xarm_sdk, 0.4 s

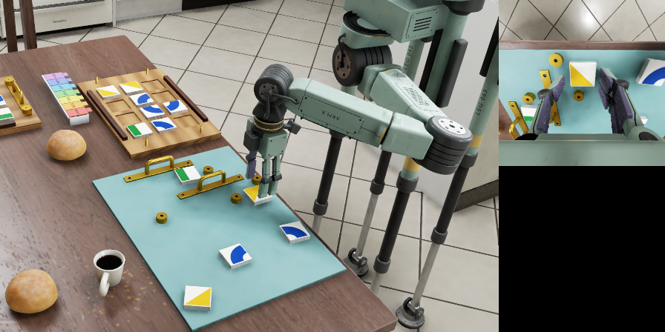R 565 84 56, 0 0 -100, 5 100 0, 59. Base. Camera 1369 1023 986, -51 -63 -59, -82 57 11
arm.set_servo_cartesian([564.7, 83.9, 55.6, -179.9, 0.2, 177.3])
arm.set_gripper_position(420)
base.move(0.0, 0.0, 0.0)

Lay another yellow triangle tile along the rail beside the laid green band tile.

arm.set_servo_cartesian([564.4, 85.3, 50.1, -180.2, 0.2, 177.4])
base.move(-0.2, 0.1, 0.0)
